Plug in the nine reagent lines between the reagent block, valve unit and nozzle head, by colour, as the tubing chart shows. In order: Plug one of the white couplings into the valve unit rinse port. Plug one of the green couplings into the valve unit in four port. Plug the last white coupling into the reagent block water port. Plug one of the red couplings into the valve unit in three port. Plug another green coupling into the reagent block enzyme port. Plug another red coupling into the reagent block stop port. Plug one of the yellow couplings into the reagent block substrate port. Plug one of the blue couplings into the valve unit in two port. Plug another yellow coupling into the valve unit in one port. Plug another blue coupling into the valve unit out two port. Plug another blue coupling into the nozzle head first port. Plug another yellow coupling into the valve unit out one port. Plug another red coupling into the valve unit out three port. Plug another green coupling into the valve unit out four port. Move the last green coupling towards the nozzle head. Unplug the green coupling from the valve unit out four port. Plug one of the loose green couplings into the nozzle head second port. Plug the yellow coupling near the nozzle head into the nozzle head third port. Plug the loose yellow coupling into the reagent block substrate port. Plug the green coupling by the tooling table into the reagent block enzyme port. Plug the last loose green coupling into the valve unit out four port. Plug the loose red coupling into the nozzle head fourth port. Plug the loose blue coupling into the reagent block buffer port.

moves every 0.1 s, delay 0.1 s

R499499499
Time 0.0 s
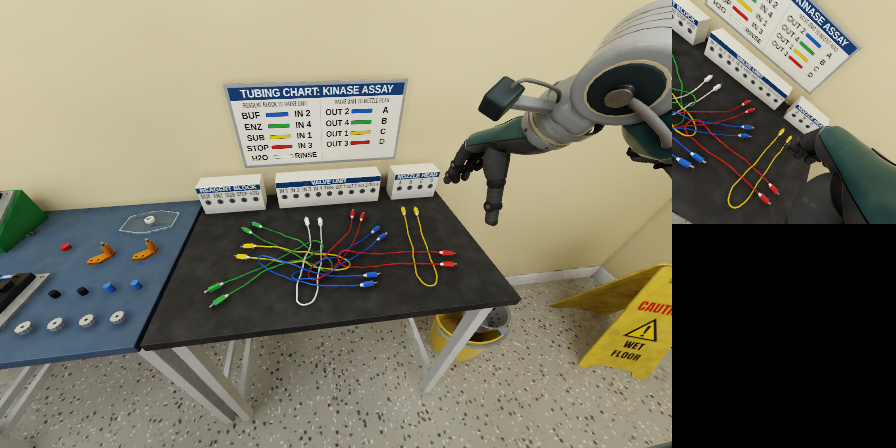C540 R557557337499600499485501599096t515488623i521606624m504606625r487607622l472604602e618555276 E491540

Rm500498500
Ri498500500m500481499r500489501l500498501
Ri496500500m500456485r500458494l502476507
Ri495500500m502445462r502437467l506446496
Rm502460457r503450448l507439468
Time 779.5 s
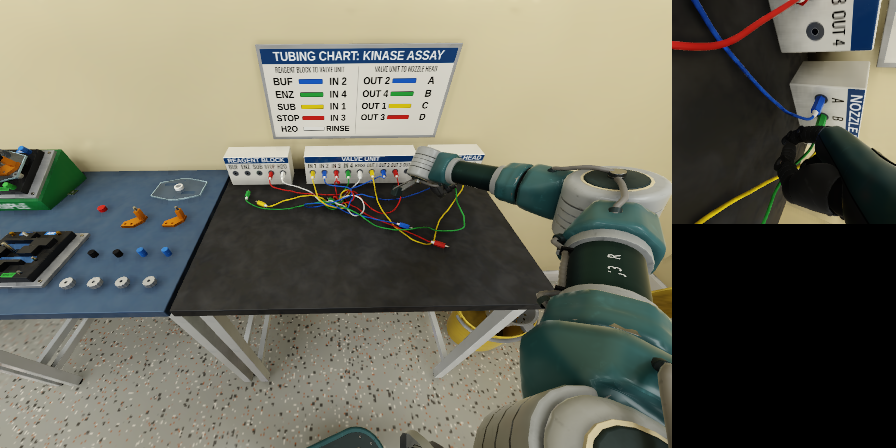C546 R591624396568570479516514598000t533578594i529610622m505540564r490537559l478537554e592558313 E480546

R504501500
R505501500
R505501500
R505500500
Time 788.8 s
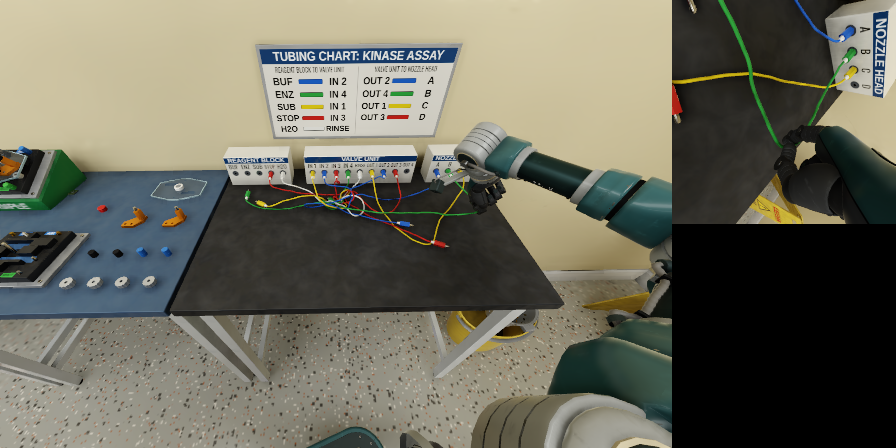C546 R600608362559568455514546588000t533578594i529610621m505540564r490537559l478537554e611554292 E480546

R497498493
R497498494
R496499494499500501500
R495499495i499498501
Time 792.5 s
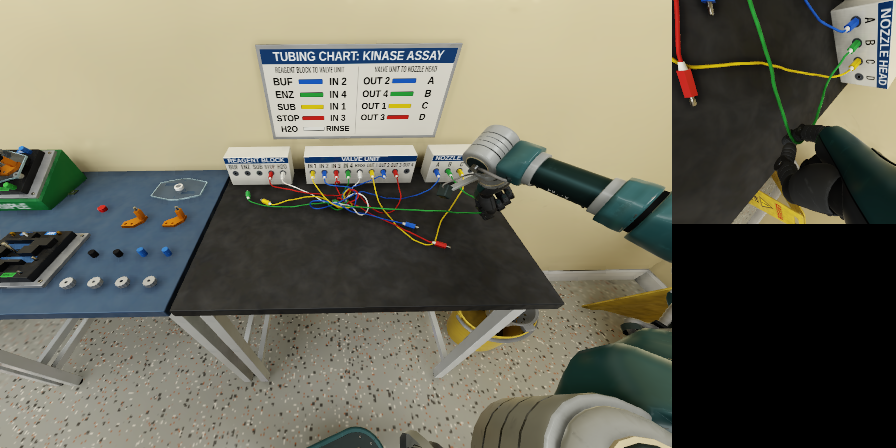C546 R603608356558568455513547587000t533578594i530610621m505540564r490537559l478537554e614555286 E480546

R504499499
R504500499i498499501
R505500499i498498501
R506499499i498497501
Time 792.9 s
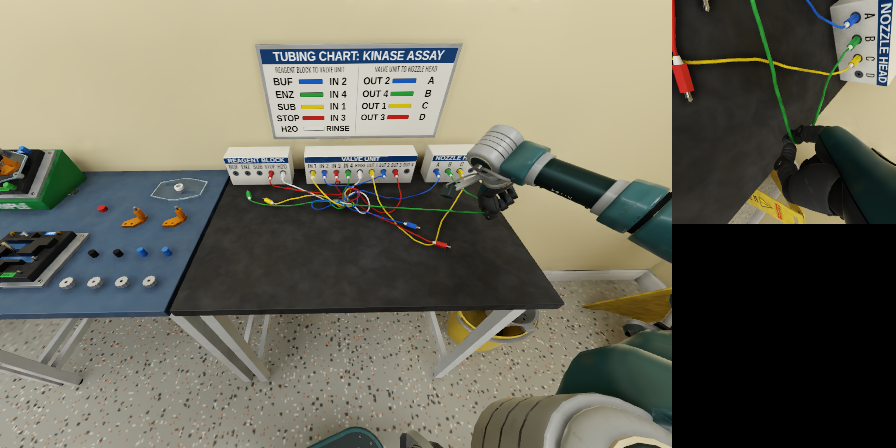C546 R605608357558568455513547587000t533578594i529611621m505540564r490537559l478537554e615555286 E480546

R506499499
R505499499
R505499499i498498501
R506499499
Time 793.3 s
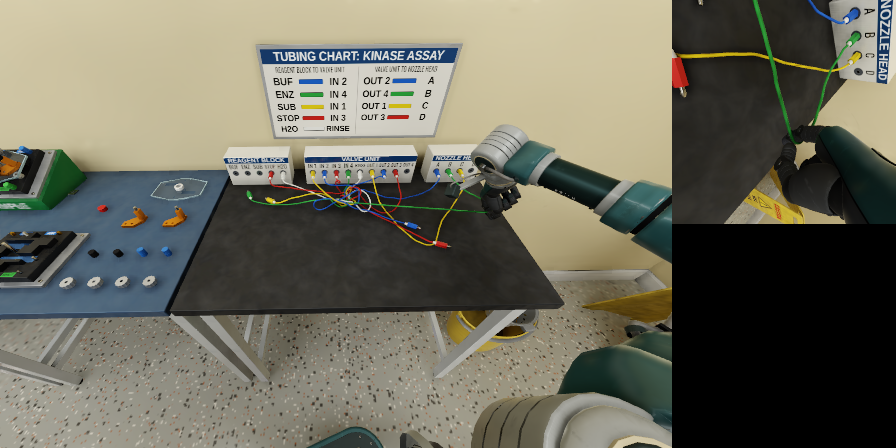C546 R607608357558568455513547587000t533578594i529610621m505540564r490537559l478537554e615555285 E480546

R506500499
R506500499
R506499499
R506499499
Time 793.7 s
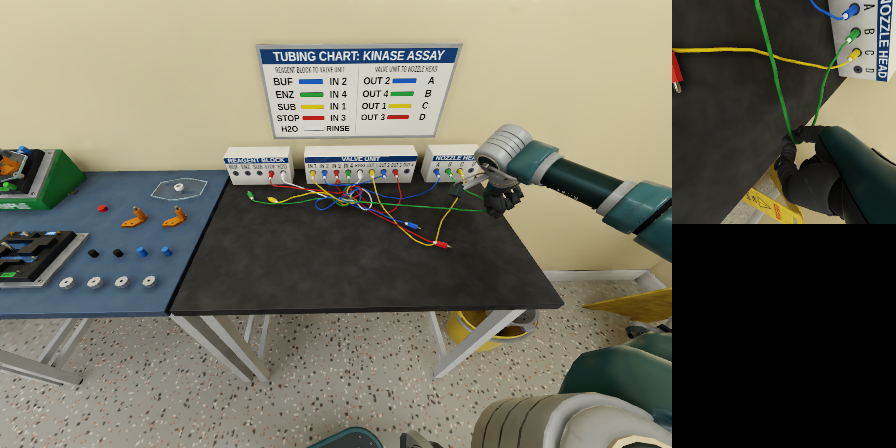C546 R609608357558568455512547587000t533578594i529610621m505540564r490537559l478537554e615555285 E480546

R506499499
R506499499i497497501
R499499498500500500500
R498500497500501500500
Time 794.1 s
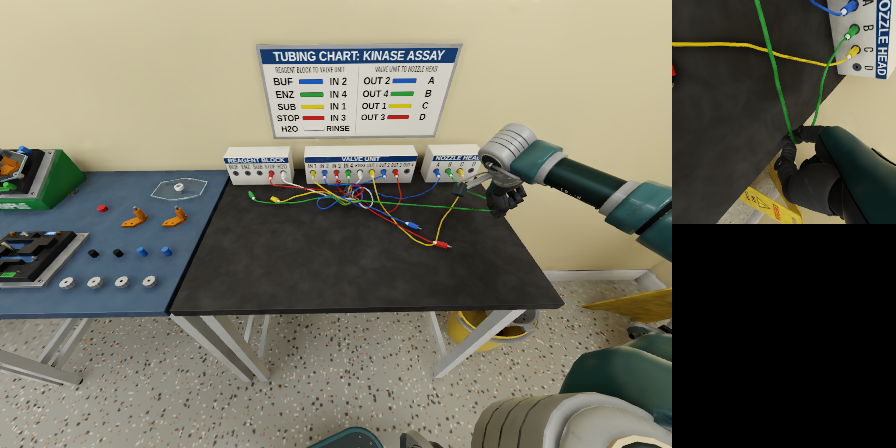C546 R611607358558568456512547588000t533578594i529610621m505540564r490537559l478537554e615555284 E480546

hold
hold
hold
Ri498499501
hold
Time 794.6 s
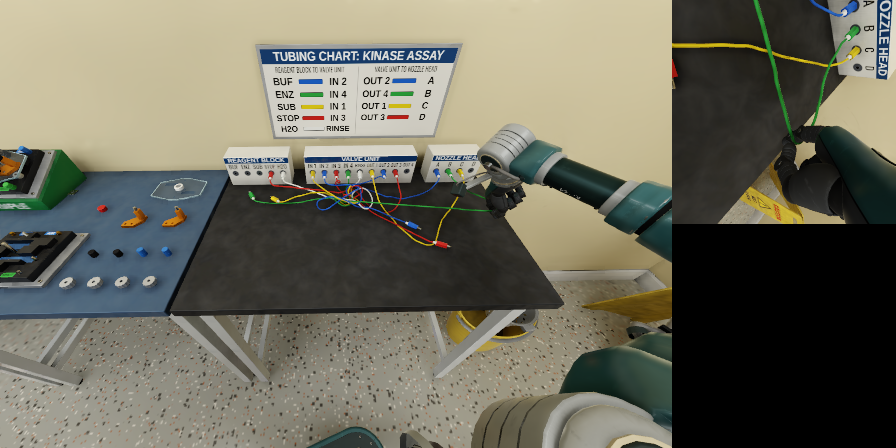C546 R610608358558568455512547587000t533578594i528609621m505540564r490537559l478537554e615555284 E480546

R502499498
R504499499i498498501
hold
hold
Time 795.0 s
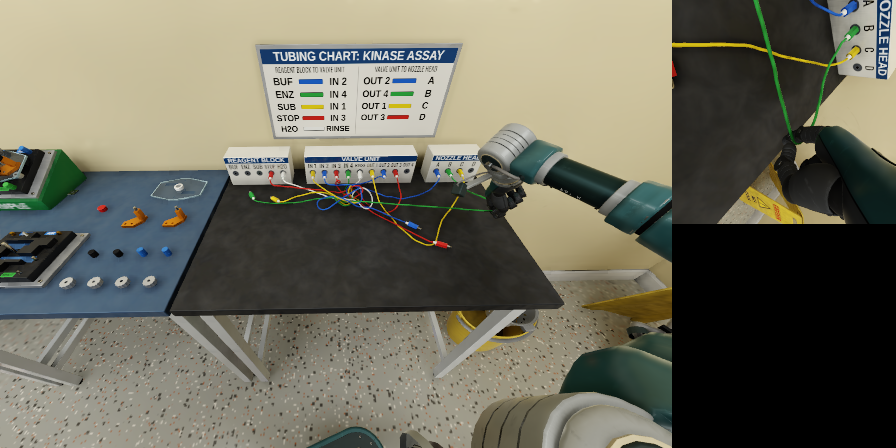C546 R611608358558568455512547587000t533578594i529611621m505540564r490537559l478537554e615555284 E480546

Ri498497501
hold
hold
R504499498
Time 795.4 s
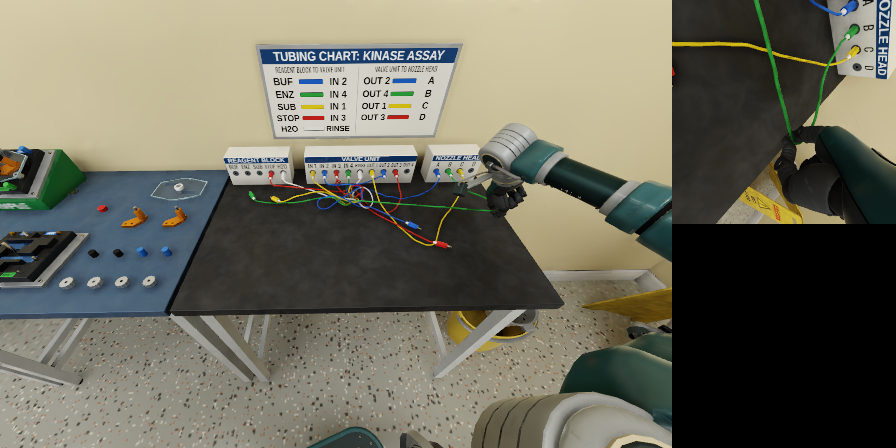C546 R611608358558568456512547587000t533578594i529610622m505540564r490537559l478537554e615555284 E480546

R505499499
R504500498500502499500
hold
hold
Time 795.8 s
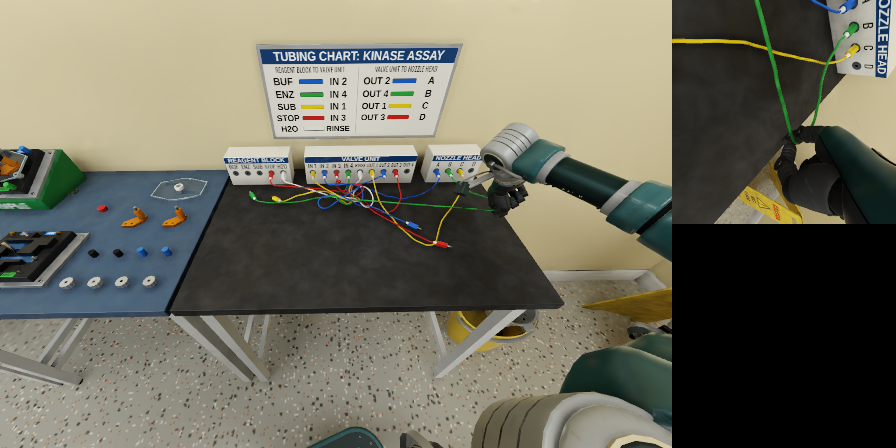C546 R612608358558568455513547587000t533578594i529610621m505540564r490537559l478537554e615556284 E480546

R502499498
Ri498498500
hold
hold
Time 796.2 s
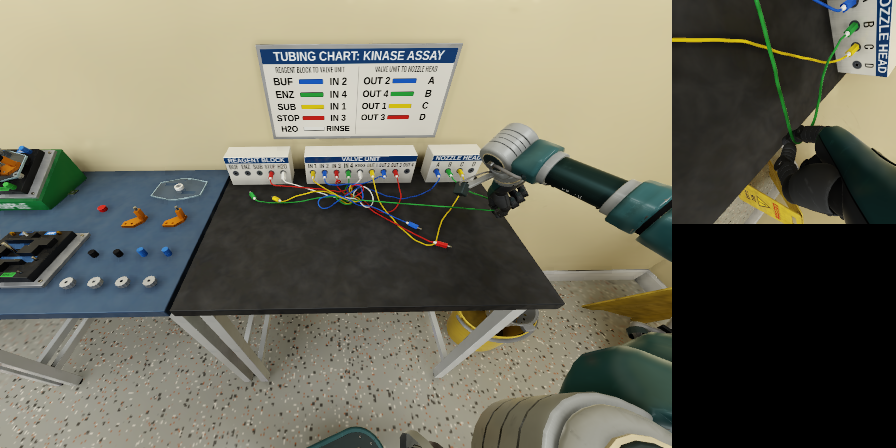C546 R612608358558568455513547587000t533578594i529610621m505540564r490537559l478537554e615555284 E480546

R503499498
R504499498
R504499498i497498501
Ri497498502
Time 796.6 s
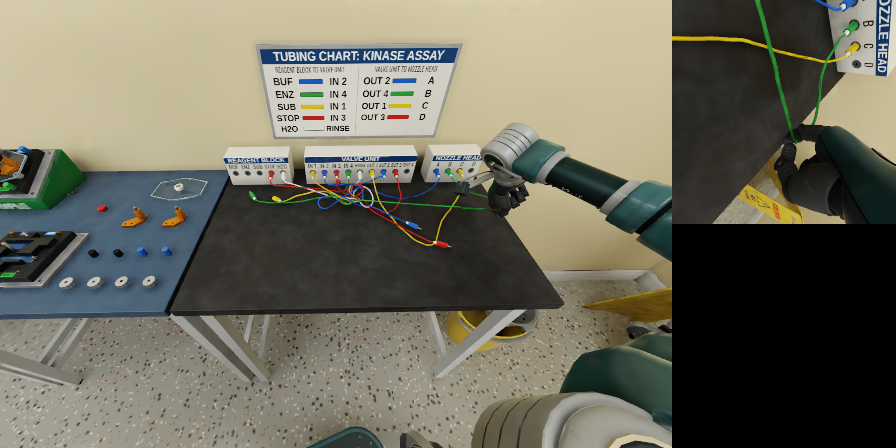C546 R613608359558568455513547587000t533578594i530610621m505540564r490537559l478537554e615556284 E480546

hold
hold
R502500498i496496501
R504500498
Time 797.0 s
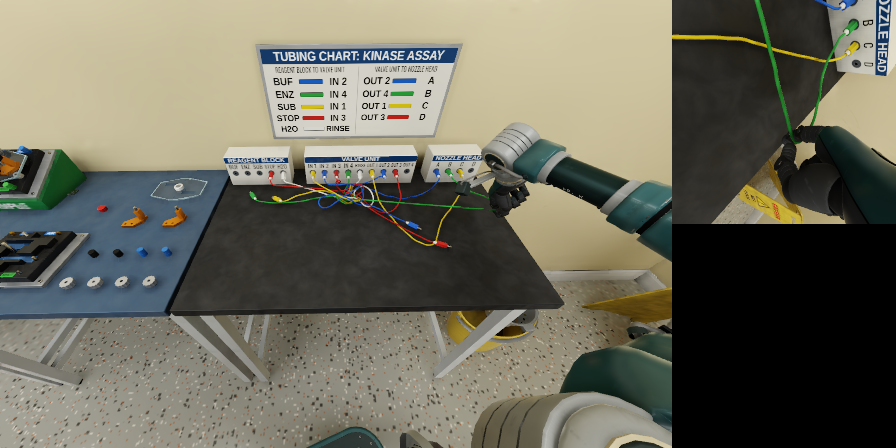C546 R613607359558568455513547587000t533578594i530611621m505540564r490537559l478537554e615556284 E480546

R505500498
R505499498i497498501
hold
hold
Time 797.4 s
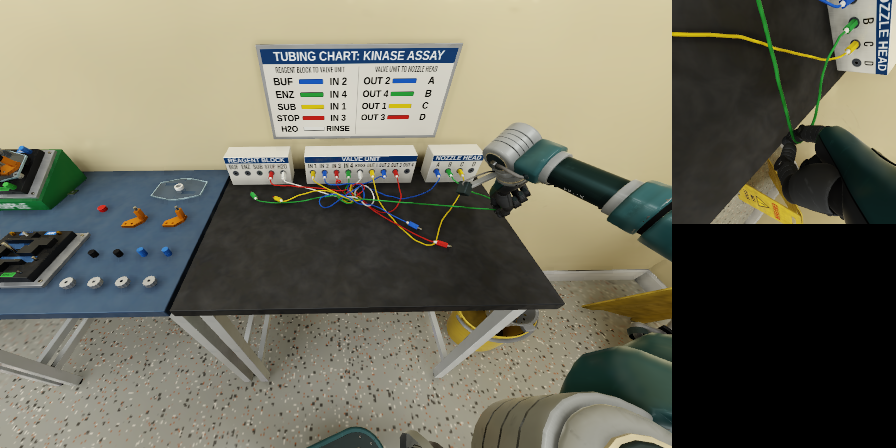C546 R614608359558568455513547587000t533578594i529610621m505540564r490537559l478537554e616556284 E480546

hold
R504500498
R505500499
R505499498
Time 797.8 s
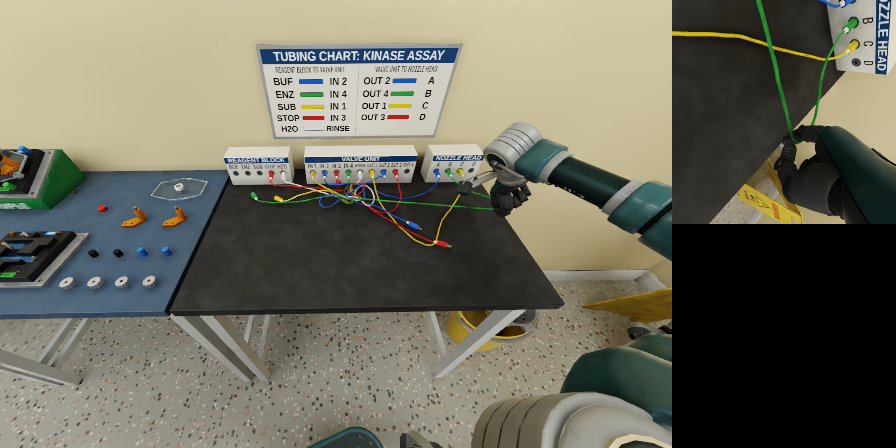C546 R614608359558568455513547587000t533578594i529610621m505540564r490537559l478537554e616556284 E480546

Ri497497502
hold
hold
R504500498
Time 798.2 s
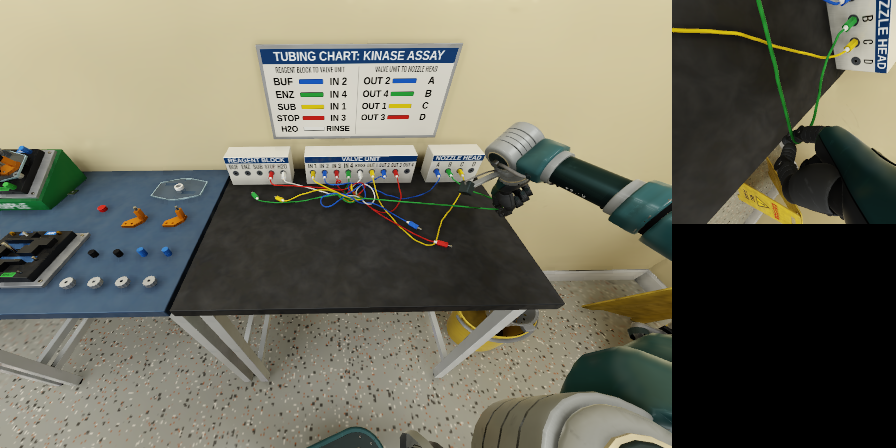C546 R615607359558568455512547587000t533578594i529611622m505540564r490537559l478537554e616556284 E480546

R505500499
hold
hold
R503499497i497496501
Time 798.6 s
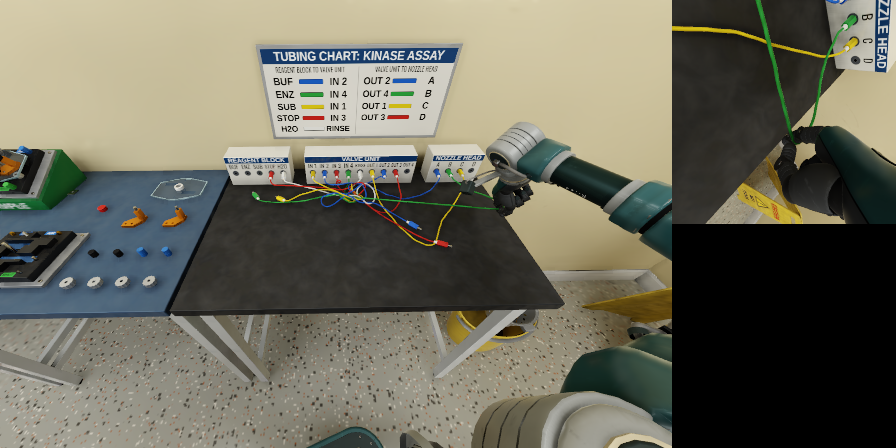C546 R615608359558568455512547587000t533578594i529610622m505540564r490537559l478537554e616556284 E480546

hold
hold
hold
R504500498
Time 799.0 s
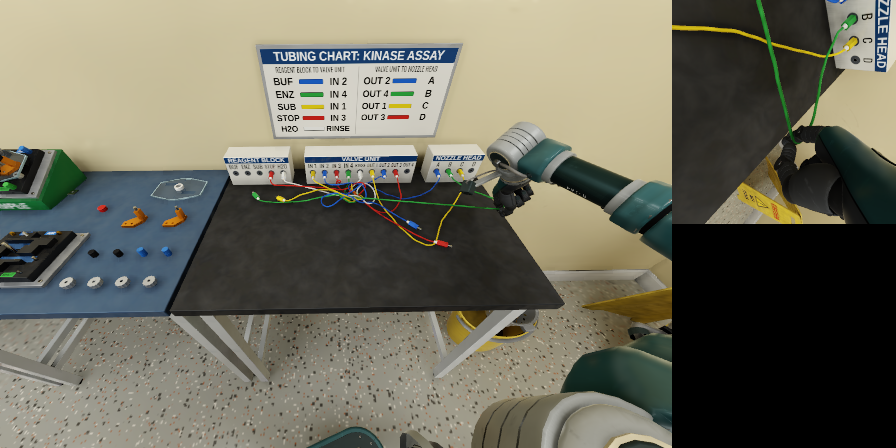C546 R616608359558568455512547587000t533578594i529609622m505540564r490537559l478537554e616556284 E480546

R505500498
R505499498
Ri497498501
hold
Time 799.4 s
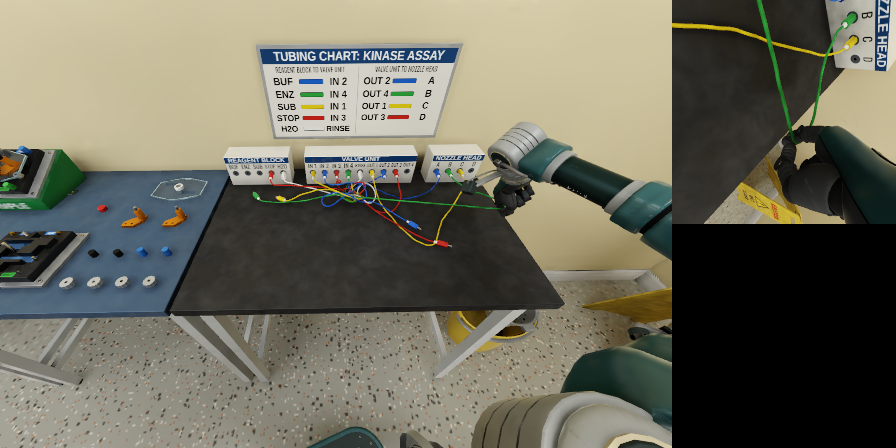C546 R616608360558568455512547587000t533578594i529609622m505540564r490537559l478537554e616556284 E480546

hold
R504500498
R506500498
Ri496497501
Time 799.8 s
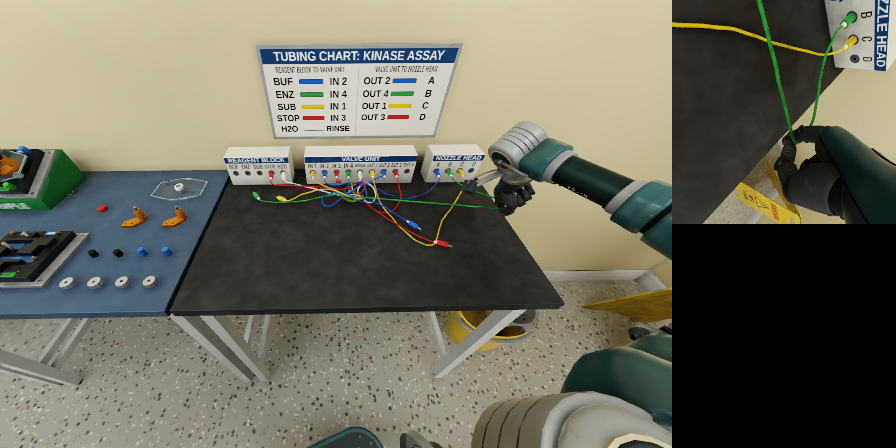C546 R617608360558568455512547587000t533578594i529610621m505540564r490537559l478537554e616556284 E480546

hold
hold
R494499495
R484498492500502498500
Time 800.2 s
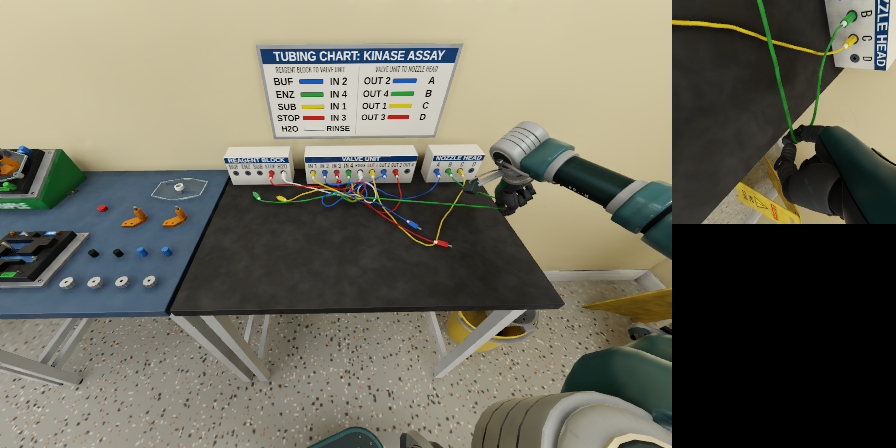C546 R616608360558568455512547587000t533578594i528610621m505540564r490537559l478537554e616556284 E480546

R477497491
R475497492500501498500
R474495494500501498500
R475491495500501498500i500498501
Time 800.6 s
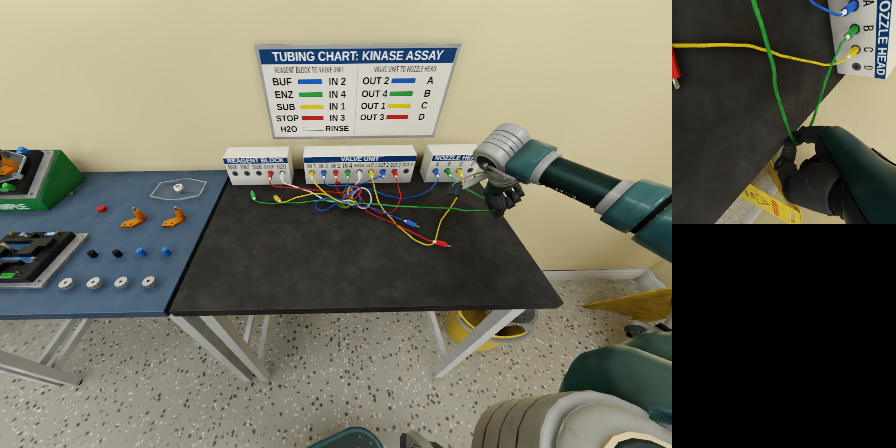C546 R606606357560566455514547587000t533578594i526609622m505540564r490537559l478537554e614555286 E480546

R480482499
R486473503i501499500
R490469506i501499500
R492468507i502499500
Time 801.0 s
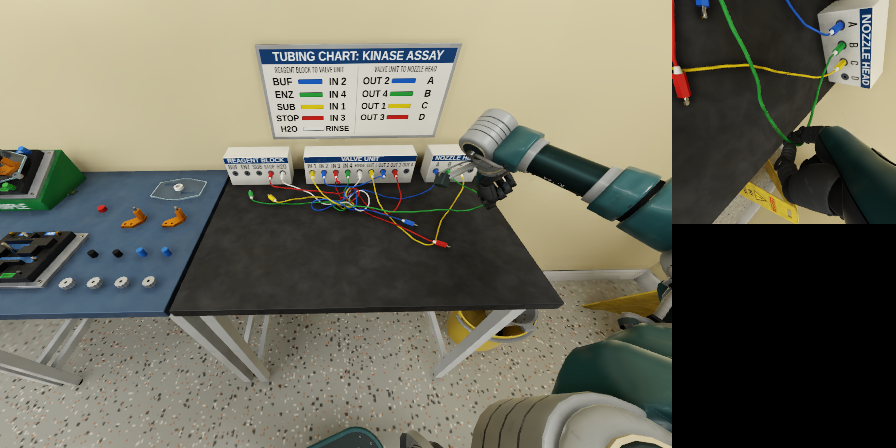C546 R600597359560566455515546587000t533578594i527609621m505540564r490537559l478537554e612554290 E480546

R493469510
R493471513500500499500
R494472515i500498501
R494472515e488488515
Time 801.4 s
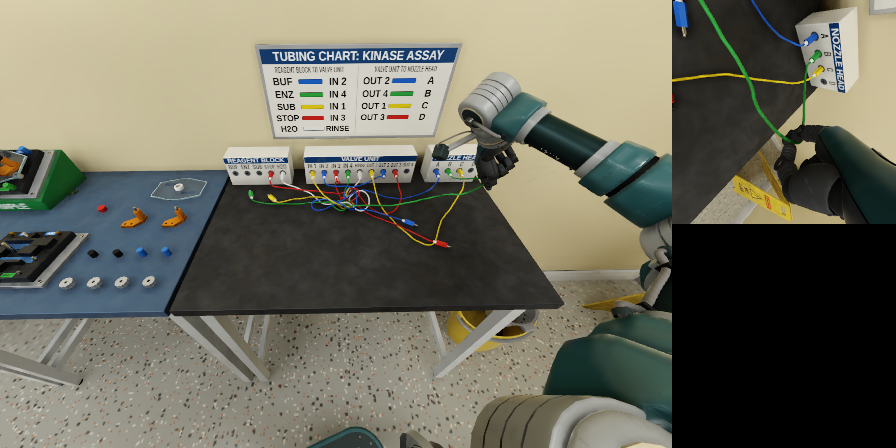C546 R597585364560565454515547587000t533578594i529610621m505540564r490537559l478537554e607551297 E480546

R495475513
R496479510
R498487505
Ri498496502
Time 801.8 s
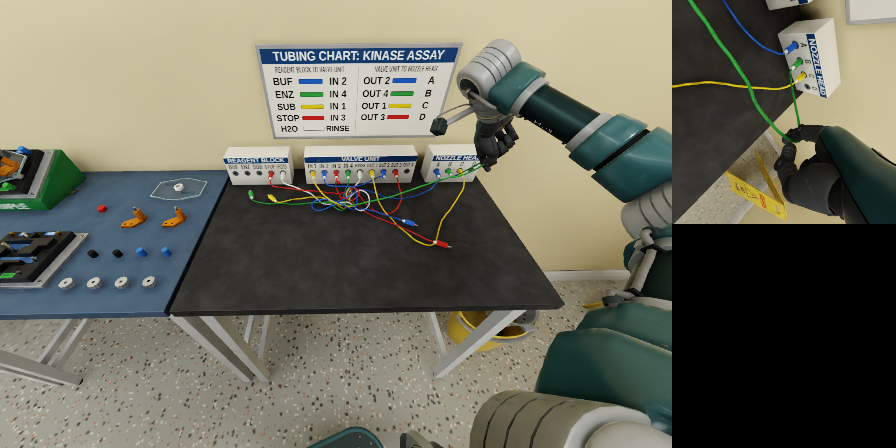C546 R596577369560565454515547587000t533578594i530612620m505540564r490537559l478537554e603547301 E480546

hold
Ri497494503
hold
R500502495i497493503
R501509491502500501500i497493503
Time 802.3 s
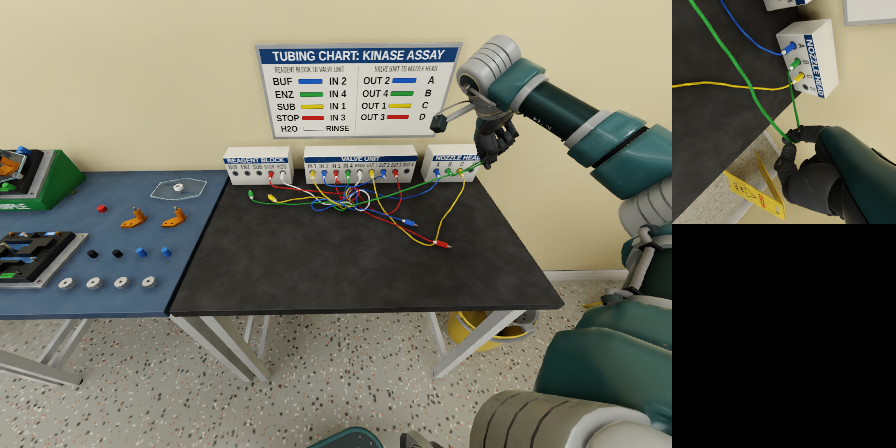C546 R596577369561565454515547587000t533578594i530612621m505540564r490537559l478537554e604548301 E480546

R502514488503501502500i497493502
R503516488504501502500i497494502
R503517489
R502518489503501501500
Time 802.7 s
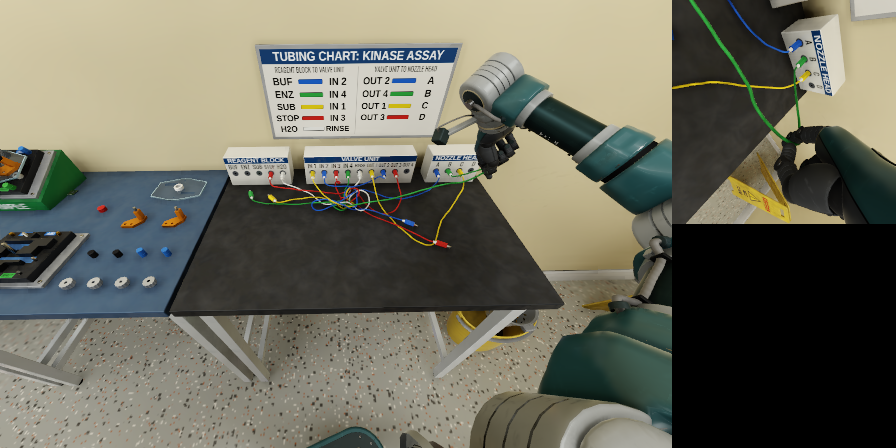C546 R597584366559568456515545588000t533578594i527607623m505540564r490537559l478537554e607550297 E480546

R502517489503501502500i499498500
R502517488i500499500
R502517489502501502500i500501500
R502517489503501502500i501502500
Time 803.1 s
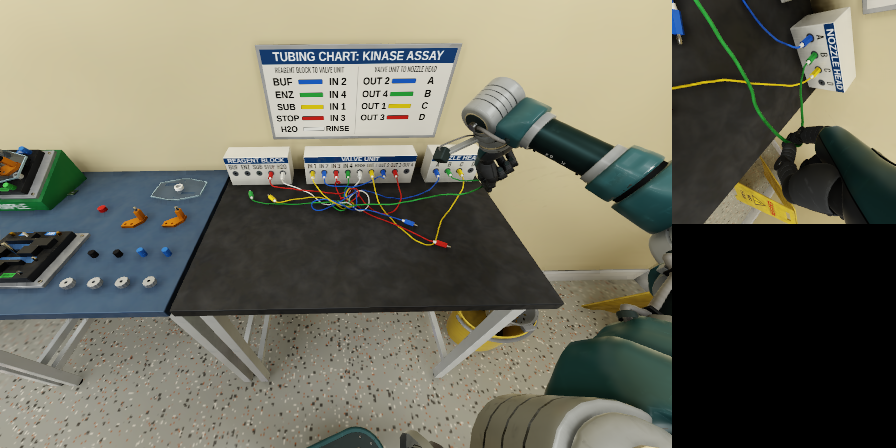C546 R598592362557570457516542589000t533578594i527607623m505540564r490537559l478537554e611553292 E480546

R501512491i501502499
R501505495
Ri501501499
hold
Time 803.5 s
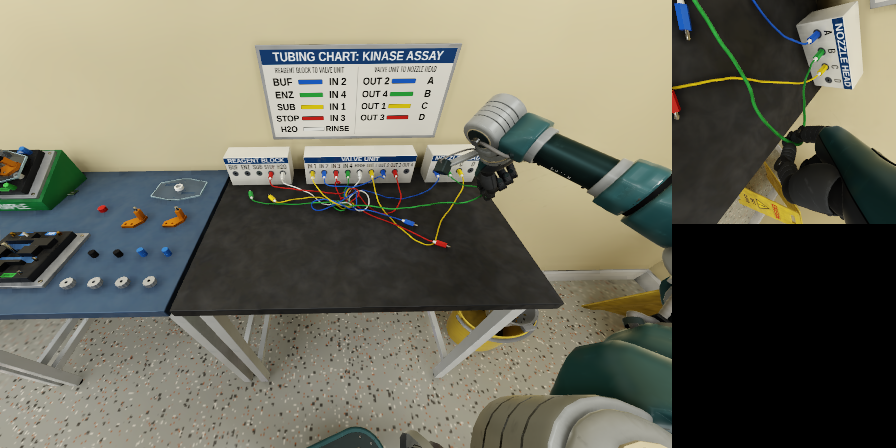C546 R599595360556572458516541590000t533578594i528609621m505540564r490537559l478537554e612554289 E480546

hold
R499499498i500501500
R500499498
R503499499
R505499499
R506499499
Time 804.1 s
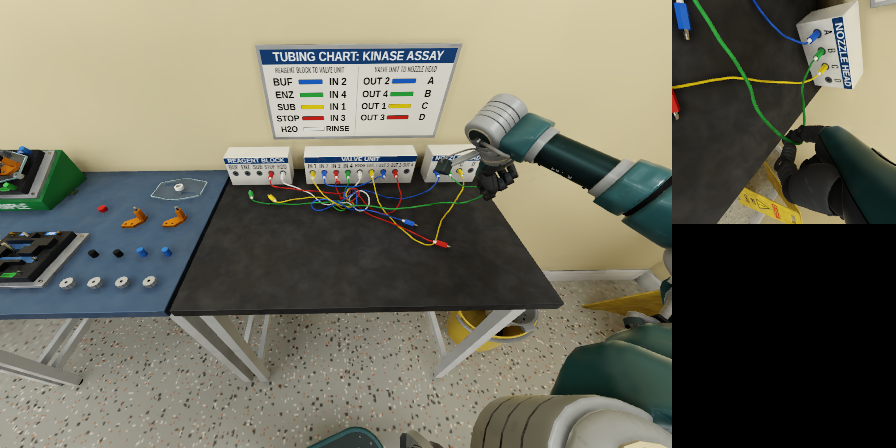C546 R600595360556572458516541590000t533578594i529611621m505540564r490537559l478537554e613554289 E480546

R505499499
R505499499i500499501
R505499499
R505499499
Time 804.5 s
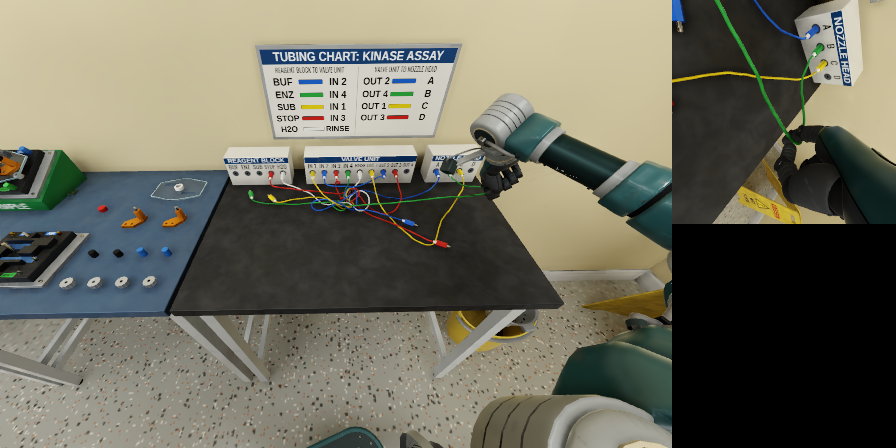C546 R602595360556572458515541590000t533578594i530611621m505540564r490537559l478537554e613554288 E480546

R506499499i498498501
R507499499
R506500499i498498500
R505499499
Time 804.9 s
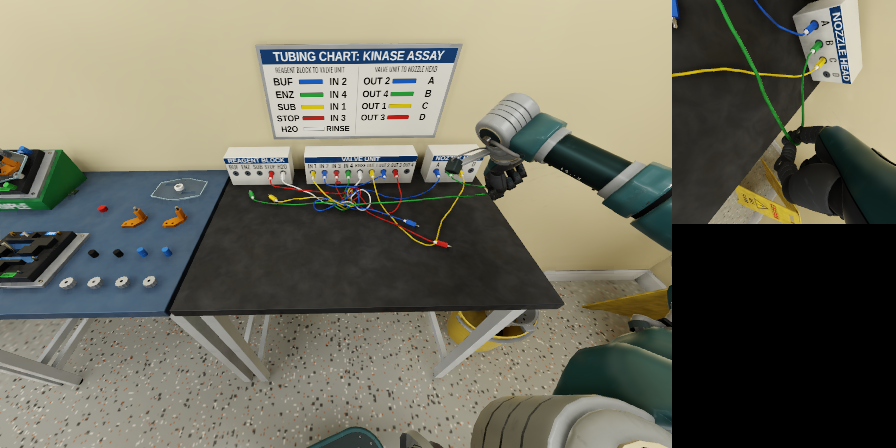C546 R605595360556572458515541590000t533578594i529610622m505540564r490537559l478537554e614554287 E480546

R505499499i499498500
R506499499
R506499499
R506499500i498499500
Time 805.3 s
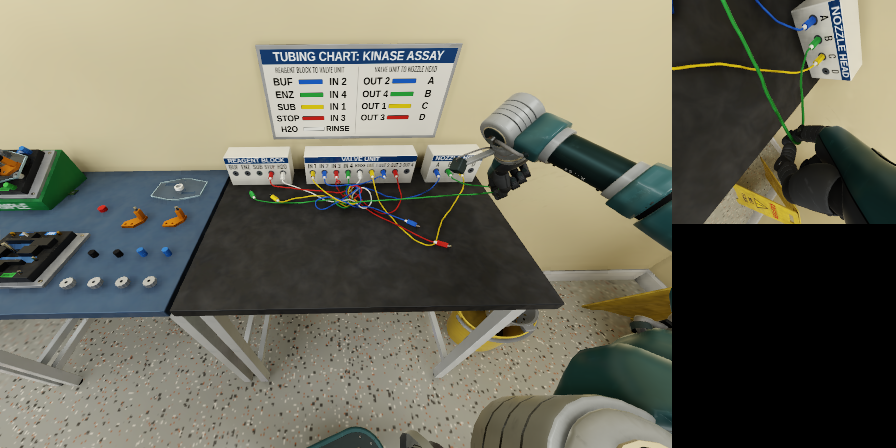C546 R607595361556572458515541590000t533578594i529609621m505540564r490537559l478537554e614554286 E480546

R506499500
R506499500
R506499500
R505499500i498499501
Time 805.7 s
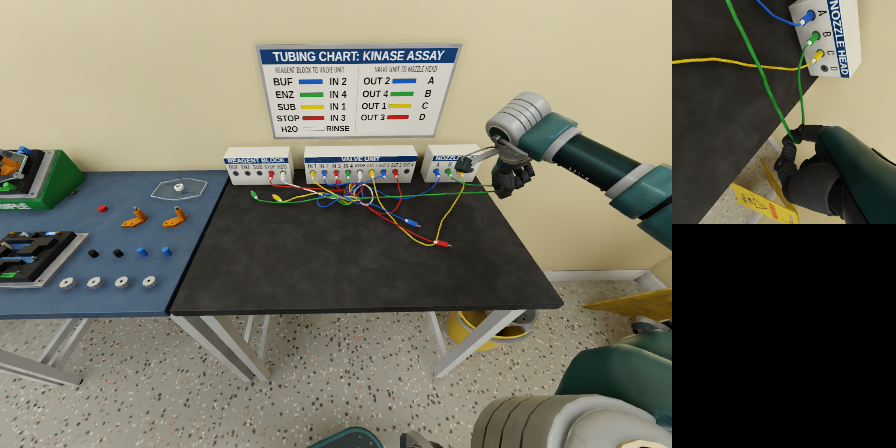C546 R609595362556572458515541590000t533578594i529609621m505540564r490537559l478537554e614554286 E480546

R506499499
R506499500i498499501
R507499500
R506499500
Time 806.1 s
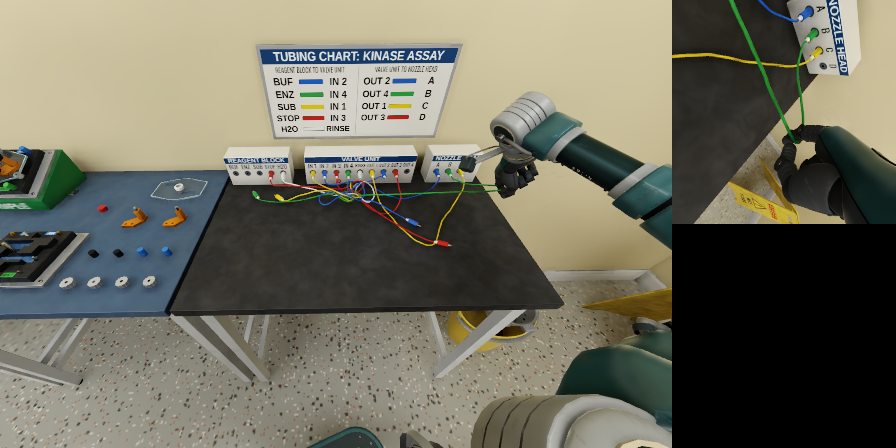C546 R612595362556572458515541590000t533578594i529611621m505540564r490537559l478537554e615554286 E480546

R506499500i498498502
R507499500i497498502
R507499500i497497502
R507499500
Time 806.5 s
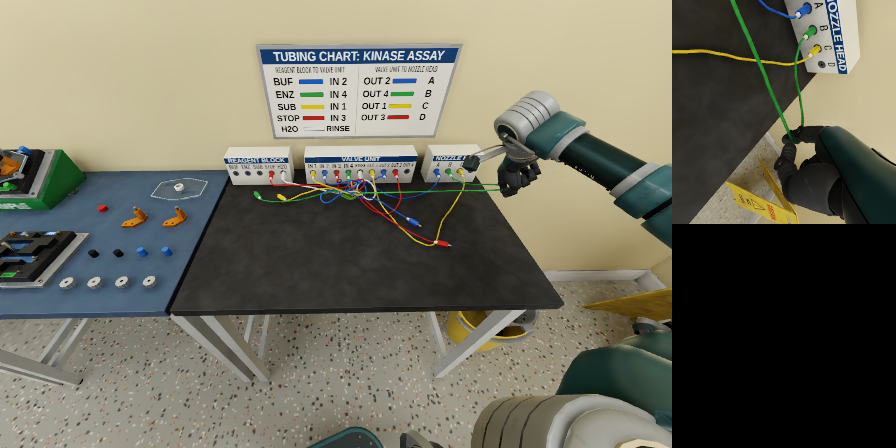C546 R614595363556572458514541590000t533578594i530612621m505540564r490537559l478537554e615554285 E480546

R508499500i496496501
R508499500
R500499498500500500500
R498499496500501500500
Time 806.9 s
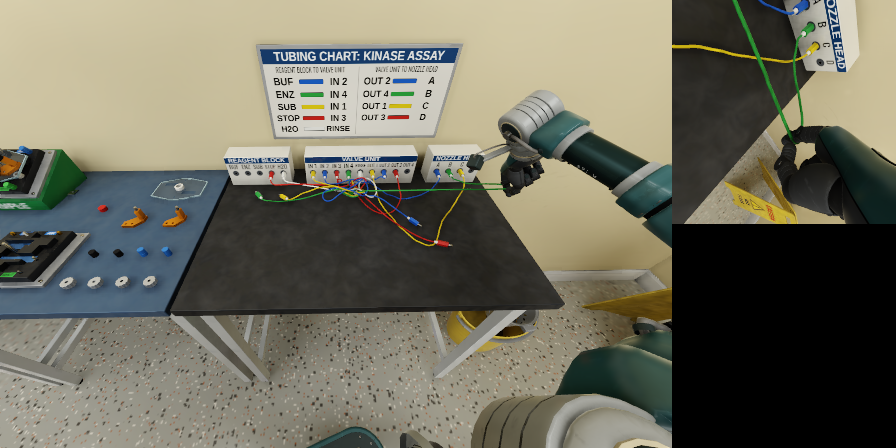C546 R616595364556572459514541590000t533578594i530610621m505540564r490537559l478537554e615554285 E480546

hold
hold
hold
R501499498501501499500
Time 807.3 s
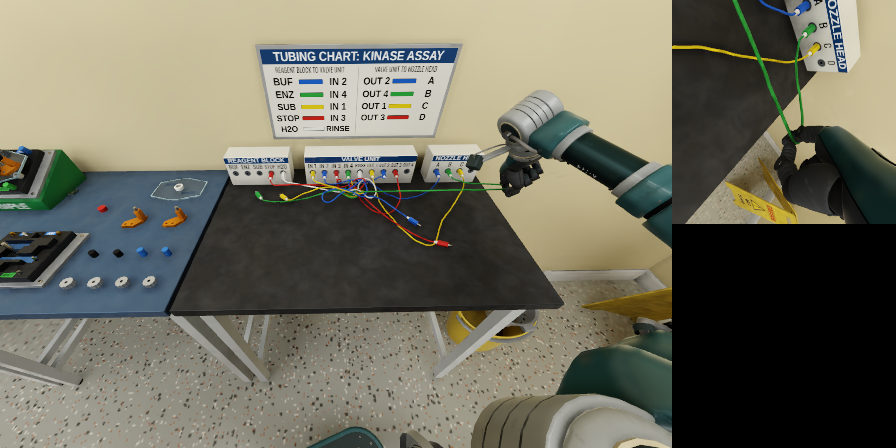C546 R615595364556572458514541590000t533578594i529610621m505540564r490537559l478537554e615554285 E480546

hold
Ri496498500
hold
hold
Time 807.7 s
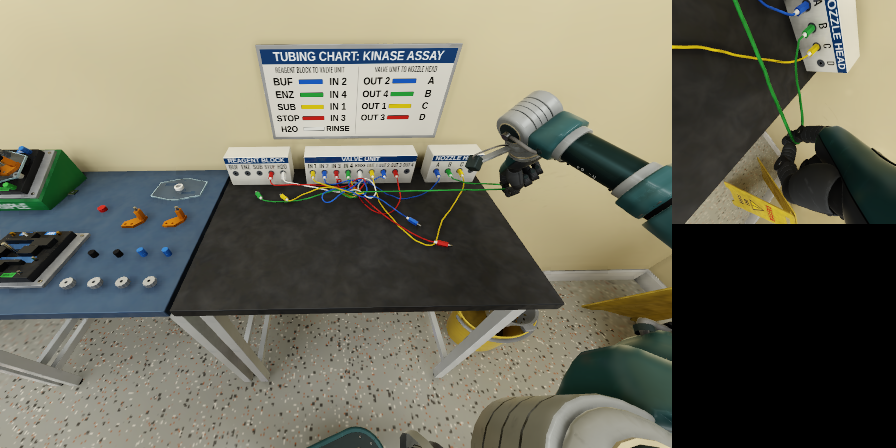C546 R615595364556572459514541590000t533578594i528610621m505540564r490537559l478537554e615554285 E480546

Ri497498501
R497501496
R489505493501502500500
R482508491i498498501
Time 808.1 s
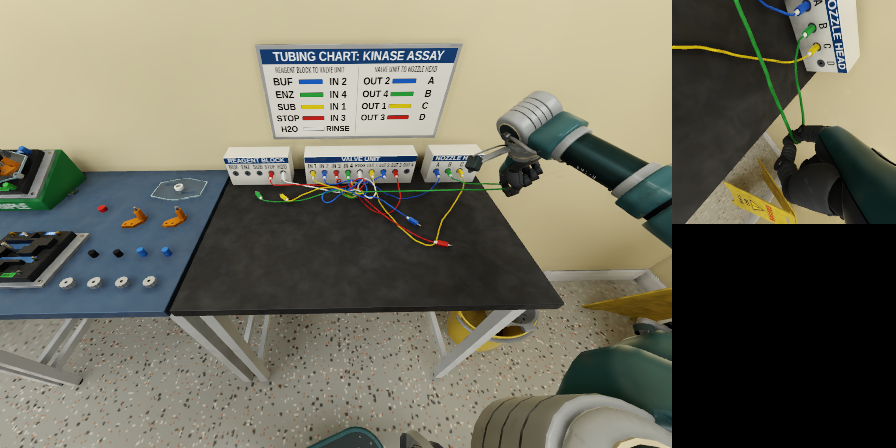C546 R614596363556572459514541590000t533578594i527609621m505540564r490537559l478537554e615555285 E480546

R477509490i499498501
R476510490i500499501
R475510490
R476511490499501500500i501500500
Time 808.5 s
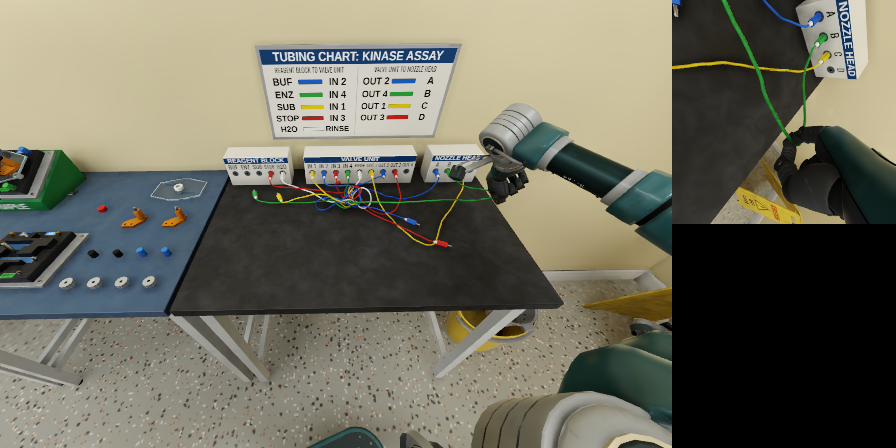C546 R605600359556572459515540590000t533578594i527608622m505540564r490537559l478537554e614555286 E480546

R477513490498501501500i501500500
R479515489497501502500i501501500
R481516488495501503500i501501500
R483515489495502504500i501500500
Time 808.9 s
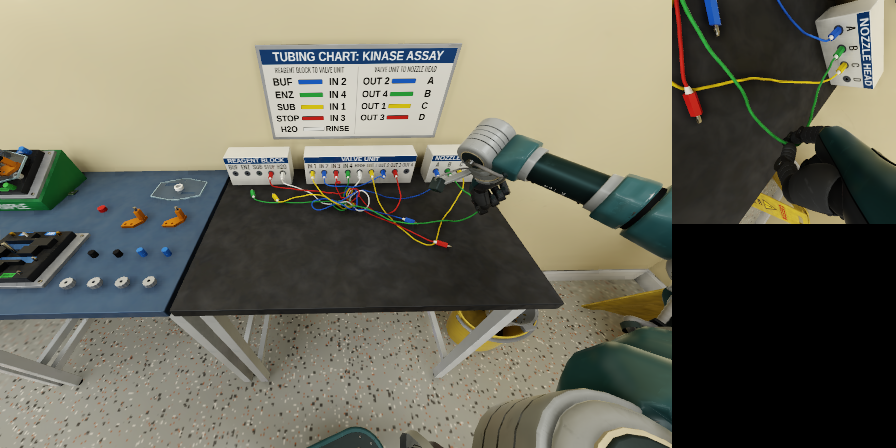C546 R595606355554571455516543589000t533578594i528610622m505540564r490537559l478537554e613556289 E480546

R484513490496502504500i501499500
R489510492497501502500i501498500
R494504495498500501500
Ri500497501
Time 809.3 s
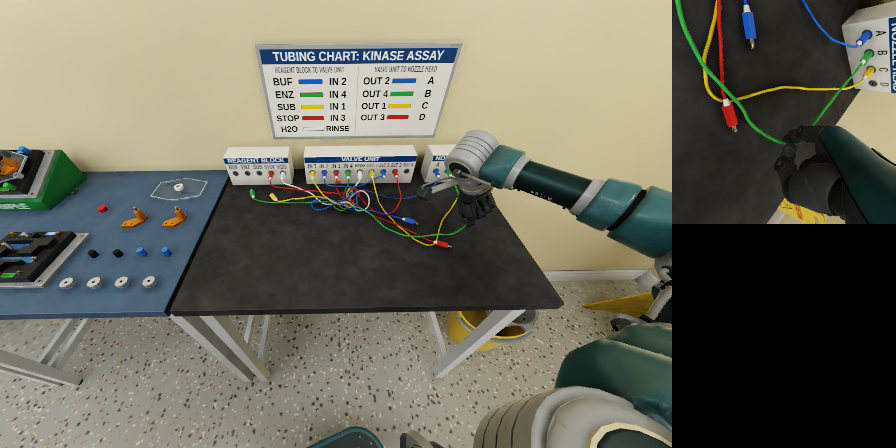C546 R590612352551571450516549586000t533578594i529611621m505540564r490537559l478537554e612556290 E480546

hold
hold
hold
R498500497
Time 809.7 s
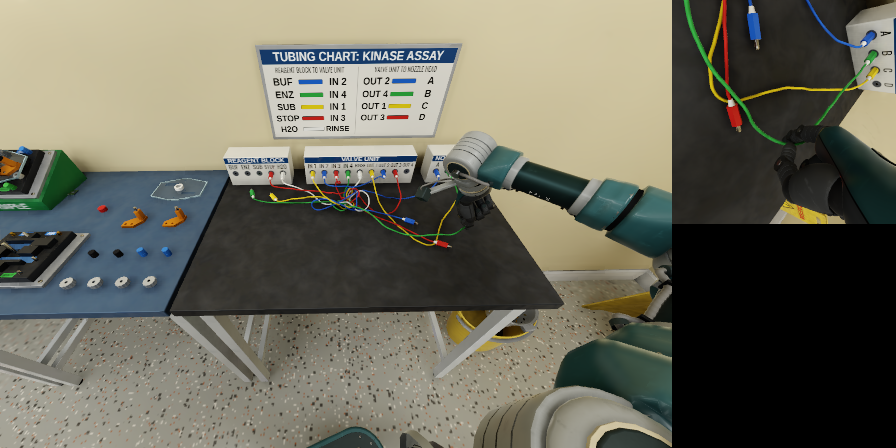C546 R590611352550571450515550585000t533578594i529609621m505540564r490537559l478537554e612556290 E480546

R497501495
R496501494
R496501494
R496501494499500501500
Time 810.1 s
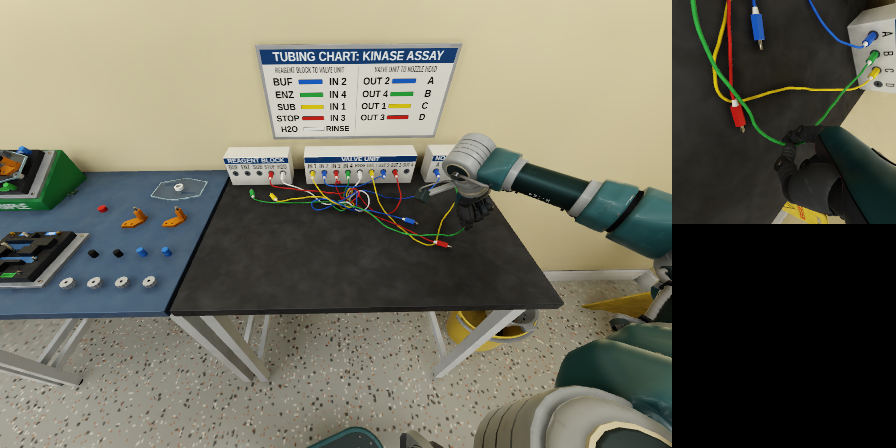C546 R588612351550571450515549586000t533578594i529609621m505540564r490537559l478537554e612556290 E480546

R497501493
R497500494
R496500494
R496501494i499500500
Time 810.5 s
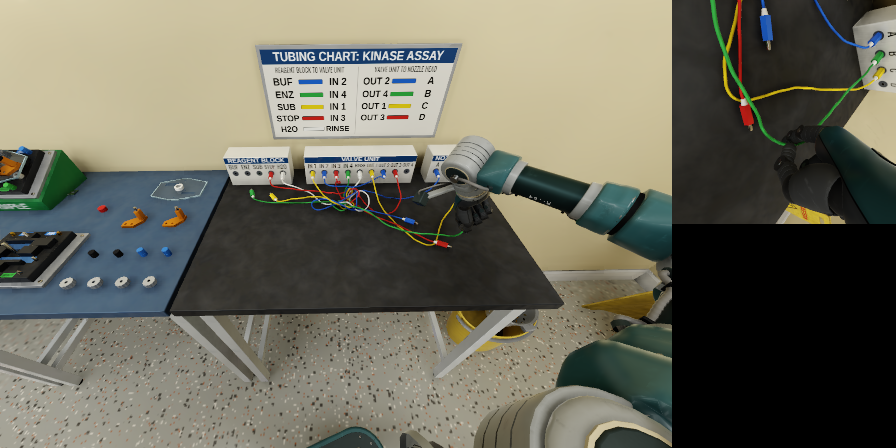C546 R587613349550571450515550585000t533578594i529609621m505540564r490537559l478537554e612556289 E480546

R496501494499501500500
R496501494
R496501494i500499501
R496501494
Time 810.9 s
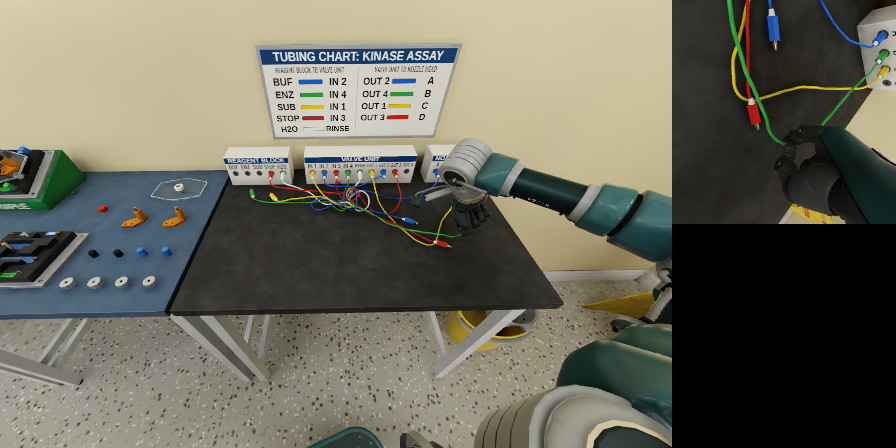C546 R586613347549570449516551585000t533578594i528610621m505540564r490537559l478537554e612556289 E480546

R496500494i501499501
R496500494499500501500
R496501494i501498500
R496501494
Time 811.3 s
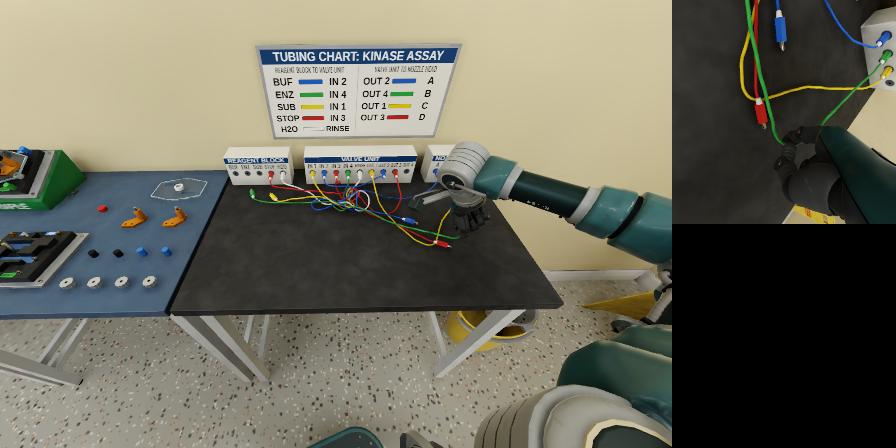C546 R584614345549570448515552584000t533578594i529611621m505540564r490537559l478537554e613556289 E480546

R496501494
R496501494i500498501
R496501494
R499501495
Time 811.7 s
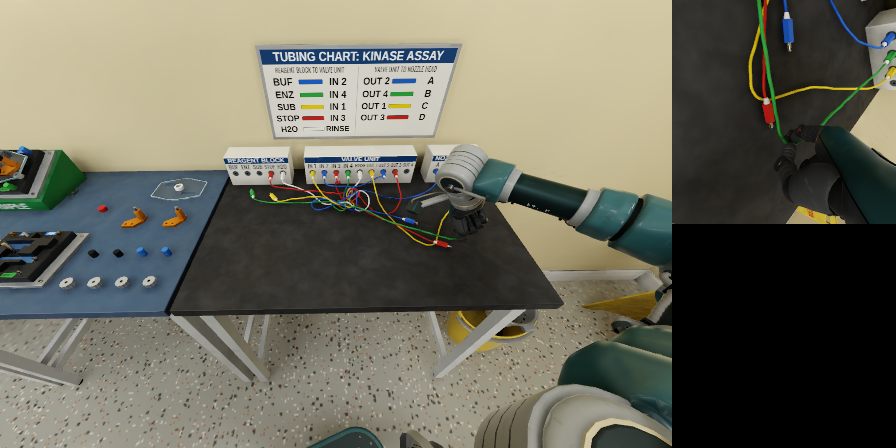C546 R583615343549570448515552584000t533578594i529611621m505540564r490537559l478537554e613556289 E480546

R503500496i499497501
R505500496
R505500496i499496501
R505500496499500500500
